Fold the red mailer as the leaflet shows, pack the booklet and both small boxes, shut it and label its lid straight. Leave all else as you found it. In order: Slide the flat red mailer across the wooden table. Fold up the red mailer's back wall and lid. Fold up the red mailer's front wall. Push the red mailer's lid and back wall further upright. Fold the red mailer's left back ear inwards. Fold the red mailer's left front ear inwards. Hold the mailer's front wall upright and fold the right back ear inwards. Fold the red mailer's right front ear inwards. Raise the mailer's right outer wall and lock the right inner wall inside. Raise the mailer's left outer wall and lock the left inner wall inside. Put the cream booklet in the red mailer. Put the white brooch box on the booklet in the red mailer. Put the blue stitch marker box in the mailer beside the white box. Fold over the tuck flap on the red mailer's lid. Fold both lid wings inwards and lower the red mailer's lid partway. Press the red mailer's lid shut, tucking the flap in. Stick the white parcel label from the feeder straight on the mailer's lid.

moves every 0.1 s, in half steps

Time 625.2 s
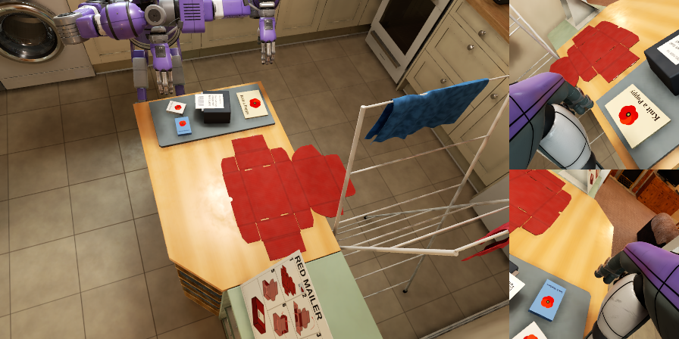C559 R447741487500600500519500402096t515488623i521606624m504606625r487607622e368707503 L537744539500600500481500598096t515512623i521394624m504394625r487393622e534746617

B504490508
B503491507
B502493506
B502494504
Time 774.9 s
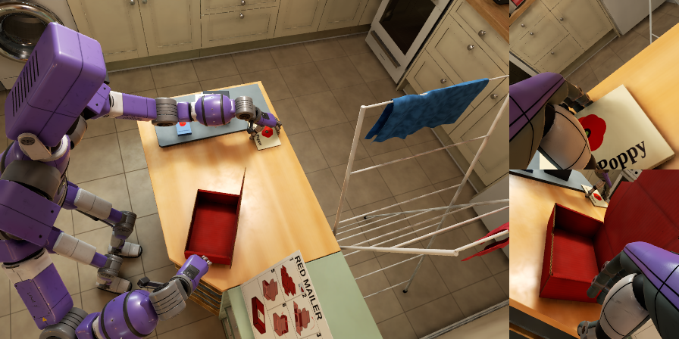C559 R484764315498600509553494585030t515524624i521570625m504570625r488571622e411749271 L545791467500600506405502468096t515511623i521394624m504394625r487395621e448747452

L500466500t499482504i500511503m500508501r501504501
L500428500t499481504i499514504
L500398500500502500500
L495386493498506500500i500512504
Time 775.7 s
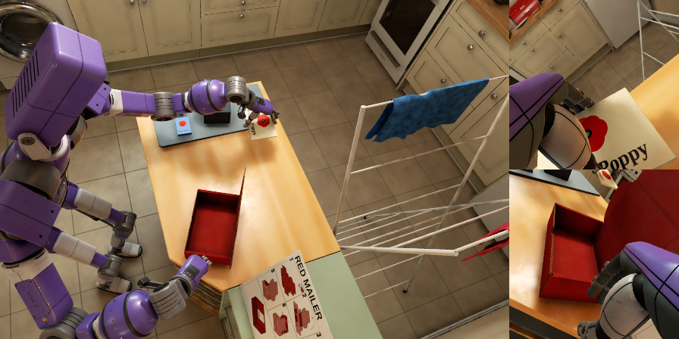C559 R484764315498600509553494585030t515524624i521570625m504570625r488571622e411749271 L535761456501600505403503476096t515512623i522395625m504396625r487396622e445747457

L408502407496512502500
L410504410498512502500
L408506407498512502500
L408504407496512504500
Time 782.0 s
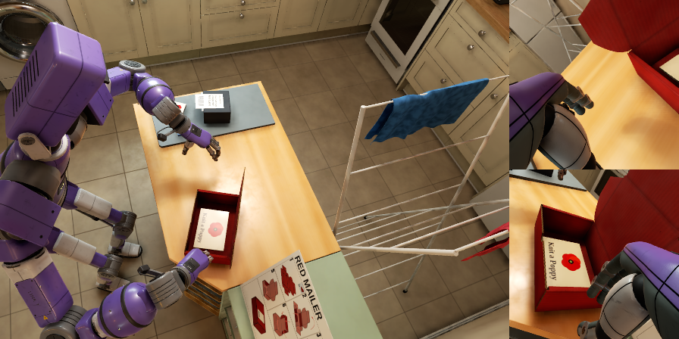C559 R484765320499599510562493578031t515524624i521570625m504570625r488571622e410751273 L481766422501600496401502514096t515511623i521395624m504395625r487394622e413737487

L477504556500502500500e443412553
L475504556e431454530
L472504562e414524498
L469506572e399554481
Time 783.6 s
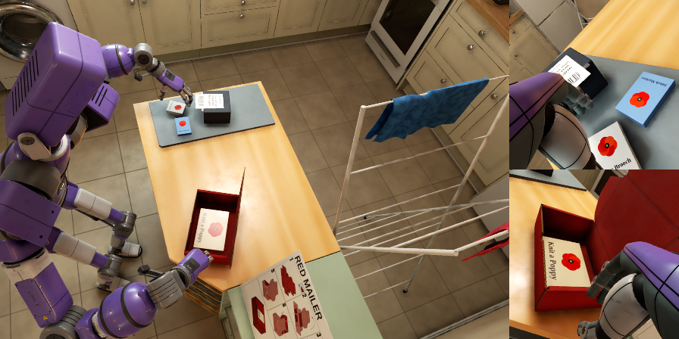C559 R484765320499600510562493578031t515524624i521570625m504570625r488571622e410751273 L450778492501600496401502517096t515511623i521395624m504395625r487394622e357737478

hold
L500500500
hold
hold
L502504500
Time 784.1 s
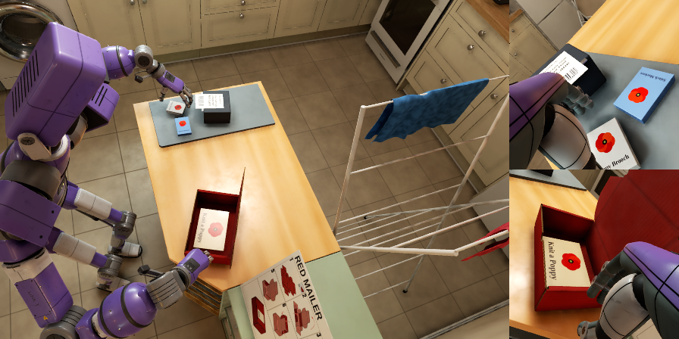C559 R484765320499600510562493578031t515524624i521570625m504570625r488571622e410751273 L450779492501600497401502517096t515511623i521395624m504395625r487394622e357737478

L502520500
L502538500
L502544500
L502536500500502500500
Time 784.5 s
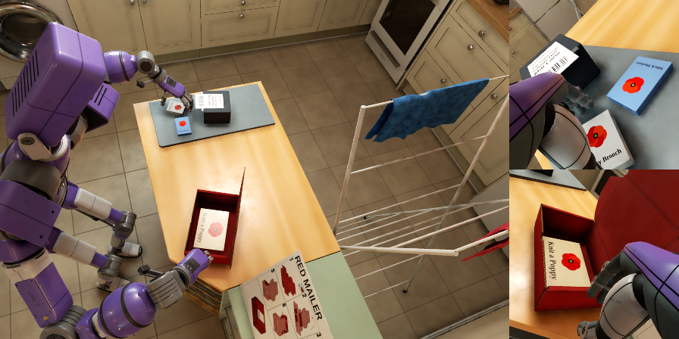C559 R484765320499600510562493578031t515524624i521570625m504570625r488571622e410751273 L451786493501600497402501517096t515511623i521395624m504395625r487394622e357739477

L502520500
hold
hold
Lt500494501m500503500r500503500
Lt500488501i500506501m500508500r500508500
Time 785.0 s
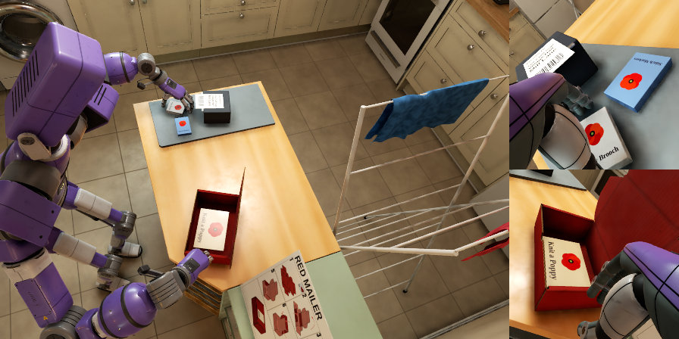C559 R484765320499600510562493578031t515524624i521570625m504570625r488571622e410751273 L451788492501600497402502518096t515508624i521395624m504396625r487395622e358740477

Lt500485501i500509501m500512500r500512500
Lt500487500i500509501m500512500r500512500
Lt500487500i500510500m500512500r500512500
Lt500493500i500512500m500512500r500512500
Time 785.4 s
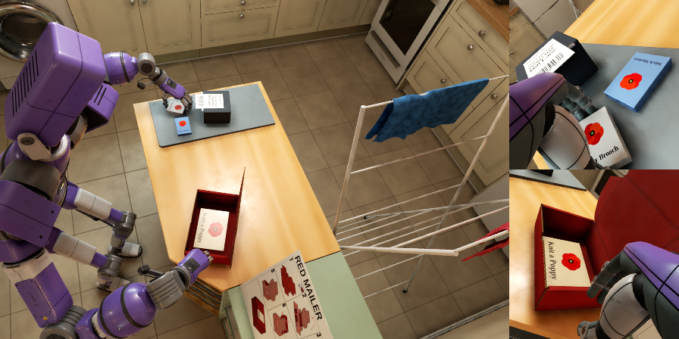C559 R484765320499600510562493578031t515524624i521570625m504570625r488571622e410751273 L451788492501600497402502518072t515496624i521408625m504409625r487411622e358740477

Lt500492500i500512500m500511500r500505500
Li500499500m500499500r500501500
Lt500486500i500499500m500499500r500501500
Lt500479499i500503500m500501500r500502500
L500498500t501479499i500507501m500503500
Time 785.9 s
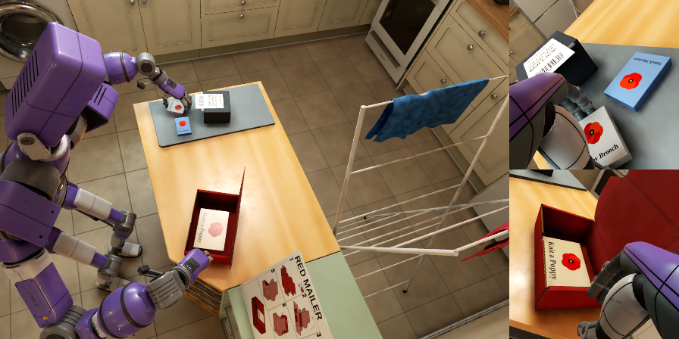C559 R484765320499600510562493578031t515524624i521570625m504570625r488571622e410751273 L451788493501600497402501518066t515493624i521411625m504411625r487413622e358740477

L502468500t500479498i500508500m500506499
L505432494t500482498i500510500r501504500
L513416469m500507499
L526422438
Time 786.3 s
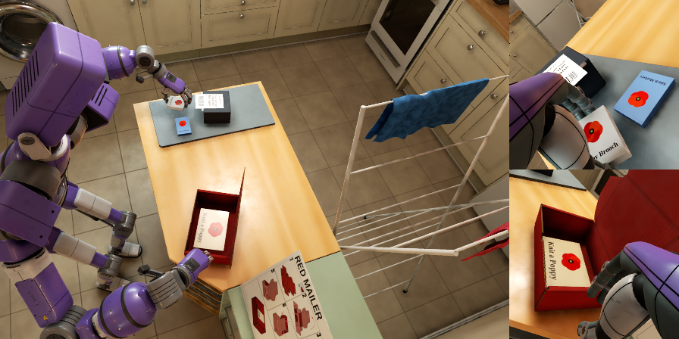C559 R484765320499600510562493578031t515524624i521570625m504570625r488571622e410751273 L452776490501600497402502518064t516491624i521412625m504412625r487412622e358737479

L540446409500498500500m500506500
L548474390
L551490380498498500500
L551492380
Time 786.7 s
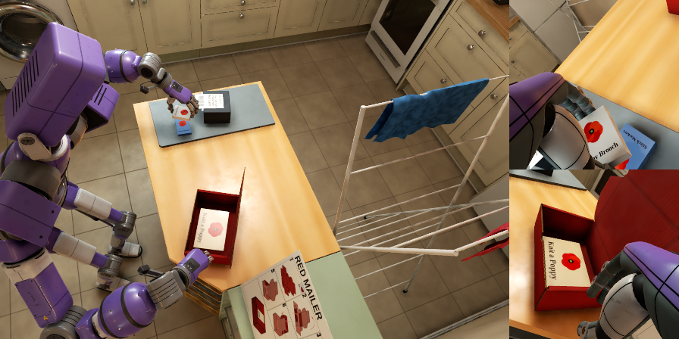C559 R484765320499600510562493578031t515524624i521570625m504570625r488571622e410751273 L462769468501600497401501516064t516491624i521412625m504412625r487412622e366736484

L551492380
L551492380498498498500
L546492392
L543492397498498500500
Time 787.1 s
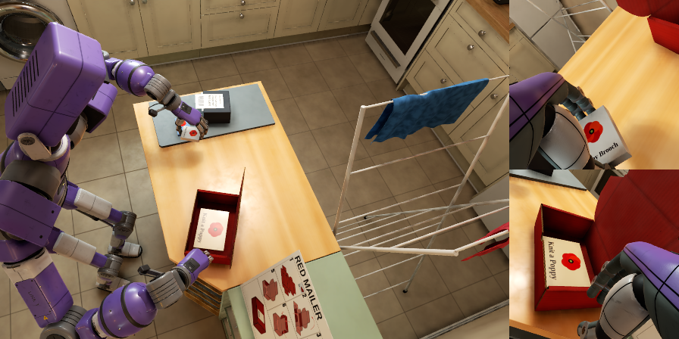C559 R484765320499600510562493578031t515524624i521570625m504570625r488571622e410751273 L472767443501600497401502515064t516491624i521412625m504412625r487412622e387733491

L536494415e618436525
L528496436e595440515
L520498452498498500500t499481498e569484496
L520496456e552538477
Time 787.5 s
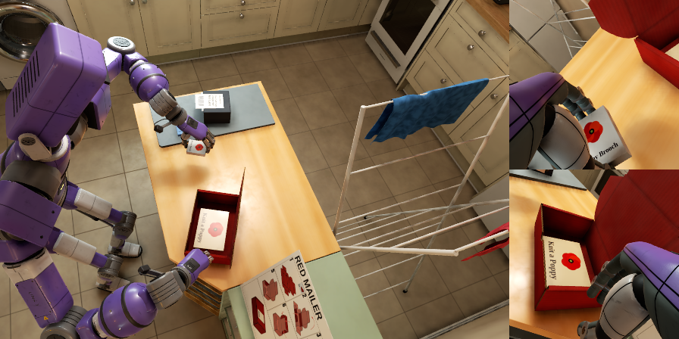C559 R484765320499600510562493578031t515524624i521570625m504570625r488571622e410751273 L478766428501600497401501514064t516491624i521412625m504412625r487412622e408723494

L522496452e548568460
L530496432
L541496403
L547494382500498498500
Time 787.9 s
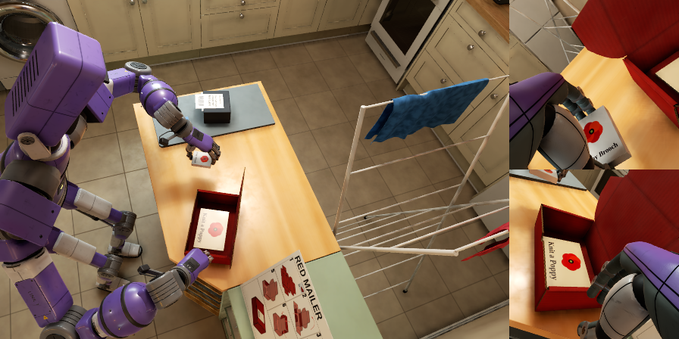C559 R484765320499600510562493578031t515524624i521570625m504570625r488571622e410751273 L485765413501600496401501514064t516491624i521412625m504412625r487412622e423741480

L543492375
L533494376
L522498371500498500500
L513500373
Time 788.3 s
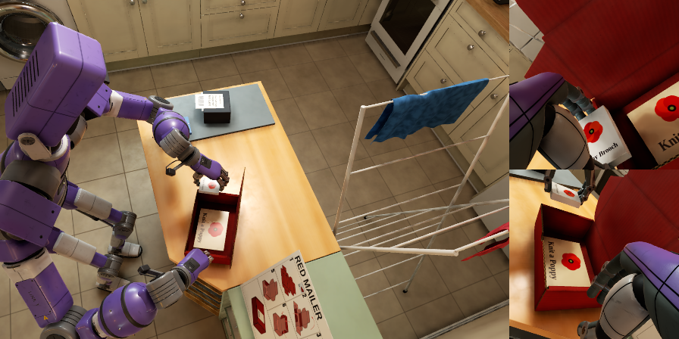C559 R484765320499600510562493578031t515524624i521570625m504570625r488571622e410751273 L493764386501600497401501512064t516491624i521412625m504412625r487412622e443752452

L509502372e549506384
L507504378e538498393
L506504388498498498500e527496400
L506510412e519492427
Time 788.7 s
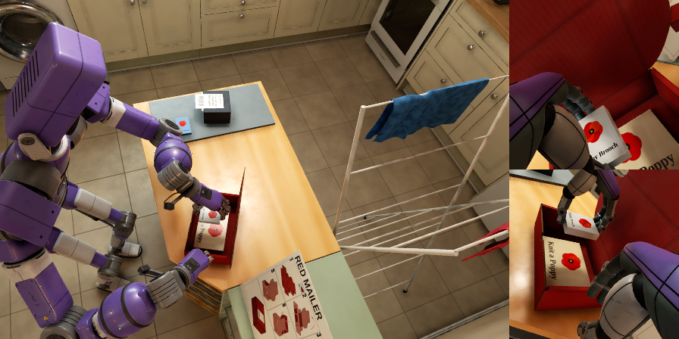C559 R484765320499600510562493578031t515524624i521570625m504570625r488571622e410751273 L495765360501600497401502511064t516491624i521412625m504412625r487412622e451752429

L506518438e518486459
L505522468e509488487
L503520488
L502512496
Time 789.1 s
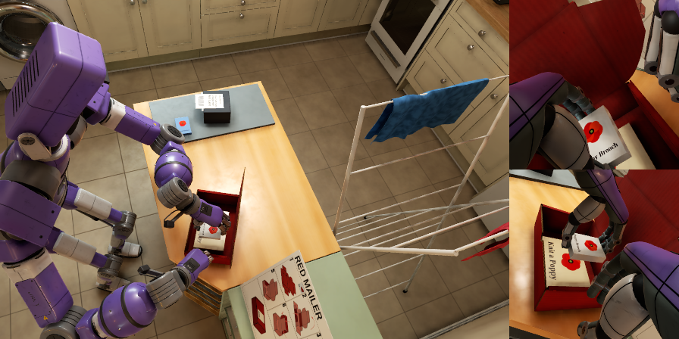C559 R484765320499600510562493578031t515524624i521570625m504570625r488571622e410751273 L496769350502600497401502511064t516491624i521412625m504412625r487412622e454750423

hold
hold
L500506502
L500532502
